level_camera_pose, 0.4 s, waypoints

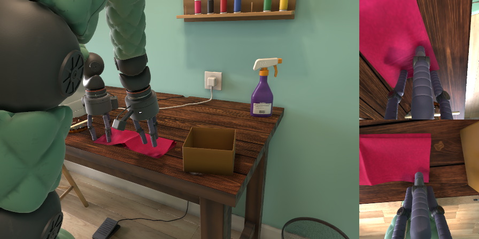R -99 345 690, 10 98 18, 99 -9 -5, 28. L -278 389 817, 1 100 0, -31 0 -95, 52. Camera 402, -2 38 92, 100 5 0
R475586422510598518599491495028 L431597454501600500469500405052

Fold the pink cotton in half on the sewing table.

R481585441510598518599491495060 L432592456500600500469500405052
